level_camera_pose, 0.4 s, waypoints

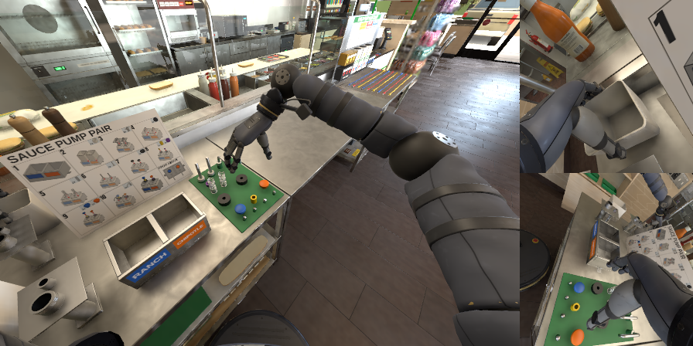R -26 328 375, 0 100 0, -89 0 -45, 96, tips 15 -12 123, 21 106 124, 4 106 125, -13 107 122, -28 104 102. L -778 450 300, -1 100 1, 75 1 -66, 96, tips 15 14 122, 21 -108 123, 4 -110 123, -12 -108 121, -27 -98 105. Base. Camera 561, 0 70 71, 100 0 0
R494582344500600500411500455096t500500500i500500500m500500500r500500500l500500500 L306613325499600501575501434096t500500500i500500500m500500500r500500500l500500500 B500500500

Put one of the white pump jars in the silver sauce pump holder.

R493582344500600500411500455096 L306614324500600500575500433093t500499500m500506502r500508501l499505502
